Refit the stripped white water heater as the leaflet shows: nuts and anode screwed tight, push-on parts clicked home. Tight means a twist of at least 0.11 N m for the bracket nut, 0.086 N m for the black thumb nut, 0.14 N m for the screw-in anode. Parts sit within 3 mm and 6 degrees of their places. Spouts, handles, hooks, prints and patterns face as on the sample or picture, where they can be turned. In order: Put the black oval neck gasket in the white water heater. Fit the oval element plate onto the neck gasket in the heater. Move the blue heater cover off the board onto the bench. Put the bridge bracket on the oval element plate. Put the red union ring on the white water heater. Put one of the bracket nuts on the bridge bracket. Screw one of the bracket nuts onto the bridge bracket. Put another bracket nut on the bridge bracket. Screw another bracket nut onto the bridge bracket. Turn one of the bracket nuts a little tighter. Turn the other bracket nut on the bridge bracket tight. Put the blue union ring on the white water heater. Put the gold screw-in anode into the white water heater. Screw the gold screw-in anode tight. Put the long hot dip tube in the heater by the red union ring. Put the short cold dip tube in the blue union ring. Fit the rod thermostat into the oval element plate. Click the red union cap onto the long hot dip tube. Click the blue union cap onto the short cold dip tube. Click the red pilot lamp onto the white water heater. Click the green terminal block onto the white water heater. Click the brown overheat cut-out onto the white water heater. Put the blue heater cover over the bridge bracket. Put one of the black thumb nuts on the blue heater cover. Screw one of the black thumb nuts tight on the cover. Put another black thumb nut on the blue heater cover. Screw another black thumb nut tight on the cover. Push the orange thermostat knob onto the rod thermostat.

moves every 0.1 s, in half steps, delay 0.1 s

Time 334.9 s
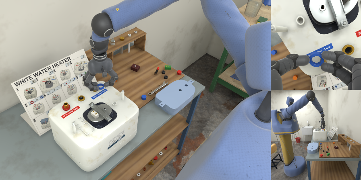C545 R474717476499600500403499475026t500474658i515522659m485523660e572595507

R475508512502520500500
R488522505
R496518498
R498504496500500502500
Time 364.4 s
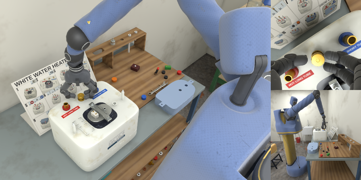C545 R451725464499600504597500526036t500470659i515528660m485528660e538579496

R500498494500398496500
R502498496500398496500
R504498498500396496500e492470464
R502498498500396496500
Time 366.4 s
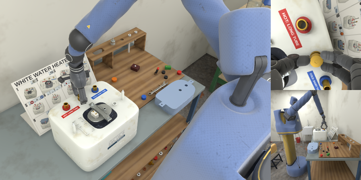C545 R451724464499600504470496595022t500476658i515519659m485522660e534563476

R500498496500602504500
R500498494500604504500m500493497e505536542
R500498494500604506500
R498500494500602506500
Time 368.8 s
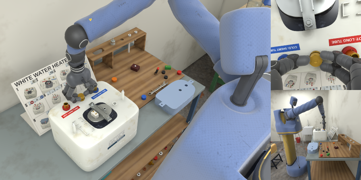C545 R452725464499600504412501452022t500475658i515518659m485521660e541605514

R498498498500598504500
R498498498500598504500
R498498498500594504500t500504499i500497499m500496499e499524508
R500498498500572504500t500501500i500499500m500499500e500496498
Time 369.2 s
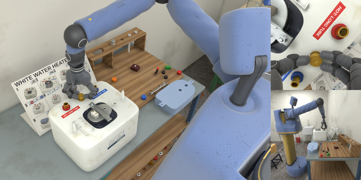C545 R452725464499600504403498523022t500475658i515518659m485521660e541612516

R500498496500546502500t500499500i500501500m500501500e499480492
R500498496500524500500t500498500i500502500m500502500
Rt500496500i500504500m500503500
Rt500495500i500505500m500504500
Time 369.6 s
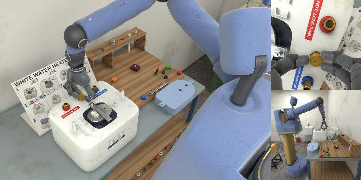C545 R452725464500600504414498551025t500474658i515520660m485523661e540609515

Ri500508500m500506499
Rt500498500
R500496498502490500500e500494498
R500498498502454498500m500501500
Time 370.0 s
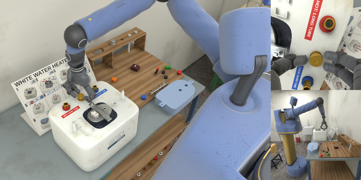C545 R452725464499600504414498550036t500470658i515527660m485528660e540609515

R500498498500418498500e499478490
R500498498500404496500
R500496500500402496500
R500498500500402496500e499474488
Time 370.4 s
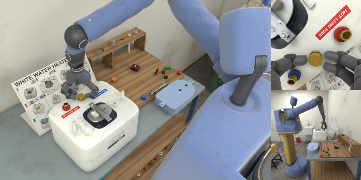C545 R452725464499600504400500494037t500469658i515528660m485529660e540604513

R500498500502400496500
R500498498502400496500e497472484
R500498496500402496500
R498498498500402496500e499472484
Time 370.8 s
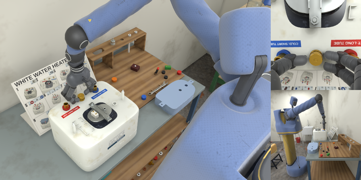C545 R452725465499600504438503422037t500469658i515528660m485529660e540597509

R498496498500402496500
R498496498500402496500e495470478
R500498498502402496500
R498498496502402496500
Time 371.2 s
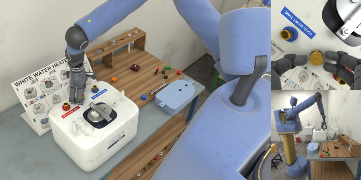C545 R452725465499600504507504400037t500469658i515528660m485529660e539589504

R498498496500402496500e495472478
R498498498500400496500
R500496496500400496500e494470474
R500498494500402496500
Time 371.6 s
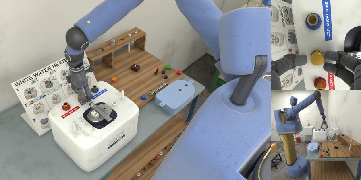C545 R451725465499600504566503425037t500469658i515528660m485529660e538584500

R500498496500402496500e492470470
R500498496500400496500
R500496496500398498500
R500498496500398496500e492470464
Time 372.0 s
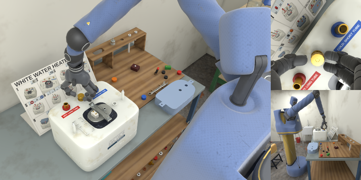C545 R451725465500600504600501490037t500469658i515528660m485529660e537577493

R500498496500398496500
R500498494502396496500
R502496496500396496500e489470461
R502498496500398496500
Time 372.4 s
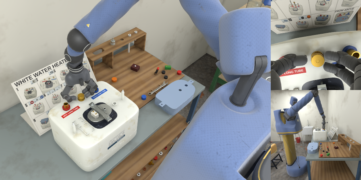C545 R451725464500600504571497570037t500469658i515528660m485529660e535568482

R502498496500398496500
R502498496500396496500e489476457
R502496498500396496500
R502498498500398496500
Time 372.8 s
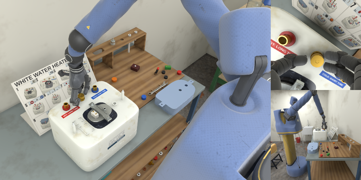C545 R451725464499600504512496599037t500469658i515528660m485529660e533563475

R502498498500398496500e485480455
R502498498500398496500
R502496498500414498500t500506500i500495500m500495500
R502498498500444498500e498506504
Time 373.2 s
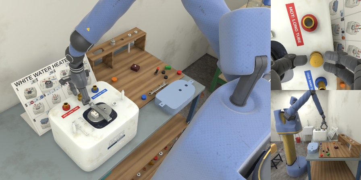C545 R452725464499600504440496580036t500470658i515528660m485529660e531558464

R500498500500472498500m500495500e502514526
R500500500500490500500i500495500m500495500
Rt500497500i500495500m500495500
Rt500497500m500495500
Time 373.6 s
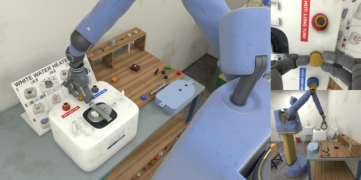C545 R452725464499600504426497567025t500474658i515522660m485522660e531558466

Ri500495500m500501500
R500498496500524500500i500495500
R500498496500564502500t500502500i500501500m500499499
R500498496500594504500t500505499i500499499m500496499
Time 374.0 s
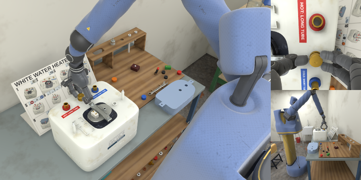C545 R451725464499600504442496581026t500472658i515518660m485523660e532559469

R500498496500604504500t500507498i500498498m500493498
R500498496500604504500t500506498i500496498m500493498e507532546
R500498496500604504500m500493497
R500498494500602504500
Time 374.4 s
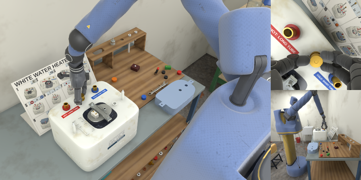C545 R451725464499600504506496600022t500476658i515519660m485521660e534564477

R500498494500602504500
R498498494500604504500e503534540
R498498494500604504500
R497498492500604504500
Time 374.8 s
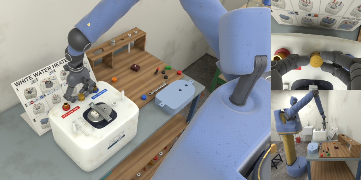C545 R451725465500600504574498567022t500476658i515519660m485522660e536571486

R497498492500602506500i500495497e504538538
R498498494500602506500e504536534
R496498494500604504500
R496498494500602504500
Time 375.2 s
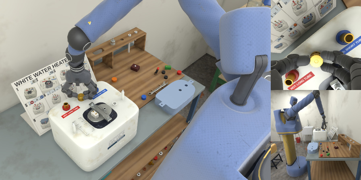C545 R452725465499600504600501497022t500476658i515519660m485522660e538577494

R494498494500600504500e500538528
R494498494500598504500
R494498494502598504500
R494498494502600504500e500538524
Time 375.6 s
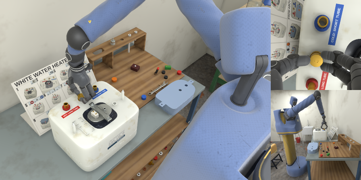C545 R452725465500600504565503424022t500476658i515520660m485522660e539587503

R494498496500600506500m500494498
R494498496500598506500e504534524
R496498496500598504500
R494498496500600504500e499534518
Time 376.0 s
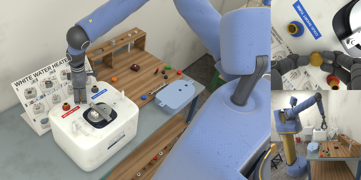C545 R452725465499600504506504400022t500476658i515520660m485521660e540593507

R496498498500600504500
R496498498500598504500
R498498498500598504500e499532514
R498498498500600504500
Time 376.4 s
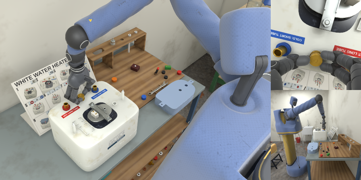C545 R452725465499600504437502422022t500475658i515519659m485520660e540600511

R498496496500600504500
R498498496500600504500e499530512
R498498496500600504500
R500496496500598504500
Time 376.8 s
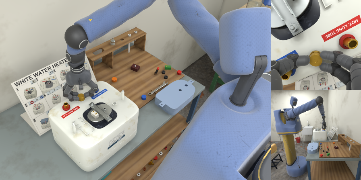C545 R452725465499600504400499495022t500475658i515519660m485520660e540607514

R500498496500594504500i500496498m500497498e499526510
R500498494500574502500t500501499i500498499m500499499e498502500
R500498494500548502500t500499500i500501500m500501500e497480490
R500496494500524502500t500498500i500502500m500502500
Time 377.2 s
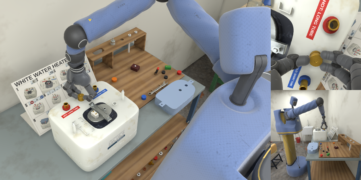C545 R452725464499600504411498546023t500475658i515519660m485521660e540610515

R500496496t500496500i500504500m500503500
Rt500495500i500505500m500503499
R500498498500500500500i500507500m500507499
Rt500499501m500505500
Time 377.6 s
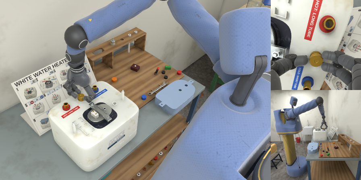C545 R452725464499600504414497552033t500470658i515525660m485525660e540607514

R500498498500494500500i500504500
R500498498500460498500e497486492
R500498498502424496500
R500496498502406496500e497476488
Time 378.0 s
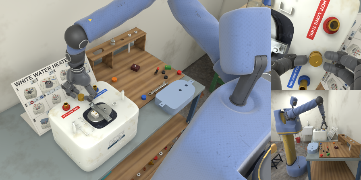C545 R452725464499600504406498533036t500470659i515528660m485528660e540606514

R500498498500402496500e499474488
R500498500500400496500
R500498500500400496500e499472486
R500498498500400496500
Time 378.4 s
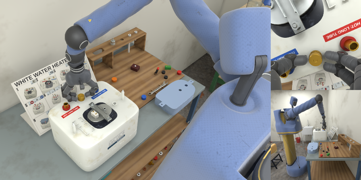C545 R452725465499600504412501453036t500470659i515528660m485528660e540598510

R500498496502400496500e497472482
R498498498502400496500
R498496498500400496500e497470480
R498496500500402496500
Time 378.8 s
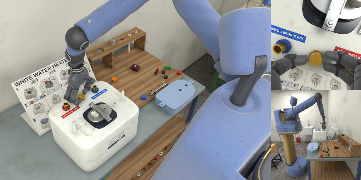C545 R452725465499600504459504409036t500470659i515528660m485528660e539593506

R498498498500400496500e494470476
R498498496500400496500
R498496496502400496500
R498496498502410498500t500507500i500495500m500495500e494472476
